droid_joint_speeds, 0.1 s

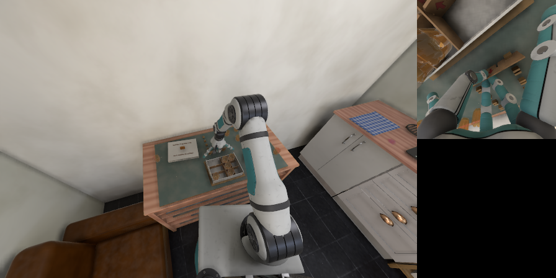R joints -10 50 97 1 28 -7, 618 101 48, 7 2 -100, 96 27 7, 3, tips 0 -8 148, 113 -37 129, 6 8 151, -7 8 151, -111 -36 131. Torso joints 838. Base. Camera 20 185 899, 64 -2 -77, -3 -100 0

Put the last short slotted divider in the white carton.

[0.00, -0.02, 0.01, 0.00, 0.01, 0.00, 1.00, 0.000, 0.038, -0.025, -0.032, 0.006, 0.028, -0.022, -0.027, -0.020, 0.005, -0.006, -0.034, 0.021, 0.012, 0.020, 0.000, 0.000, 0.000, 0.00]
